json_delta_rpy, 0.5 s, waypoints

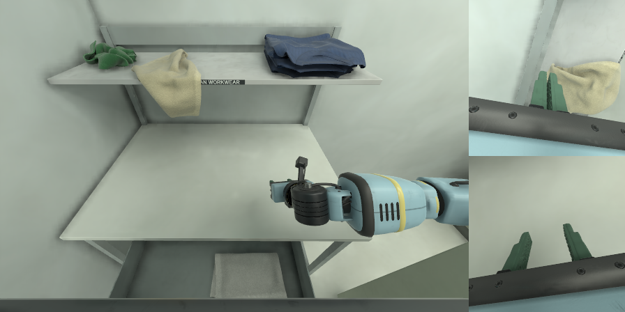R 494 -158 954, 77 3 -64, 7 -100 4, 51. L 694 182 1508, 82 -21 -54, -57 -11 -82, 3. Base. Head 0 43. Camera 138 0 1413, 73 0 -68, 0 -100 0

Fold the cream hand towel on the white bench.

{"right": {"position": {"x": -8.5, "y": 6.0, "z": 28.8}, "rotation": {"roll": 2.7, "pitch": -15.5, "yaw": 4.1}, "grip": 0.43}, "left": {"position": {"x": -41.6, "y": -59.0, "z": 43.0}, "rotation": {"roll": -4.5, "pitch": 1.2, "yaw": -2.8}, "grip": 0.00}, "base": {"forward": -0.2, "left": 0.0, "turn_left": 0.0}}
